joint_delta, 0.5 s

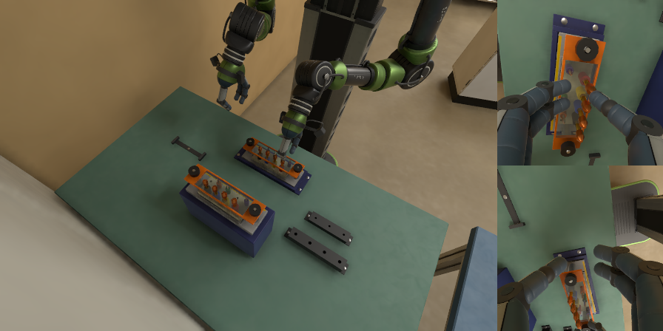R joints -25 -18 140 -20 -88 -153, 356 -133 172, 0 0 -100, -99 13 0, 30, tips 0 -24 146, 12 23 146, -12 23 147. L joints -35 -20 128 -31 -68 -141, 393 88 113, 19 1 -98, 98 6 19, 20, tips 0 19 146, 12 -18 146, -12 -18 147. Torso joints 731. Base. Camera 825 255 763, -43 -31 -85, -56 83 -2

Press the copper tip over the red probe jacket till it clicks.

R501502499500499499501t500500500i500500500m500501500 L497491476487534523501t500500500i500500500m500500500 B500500500
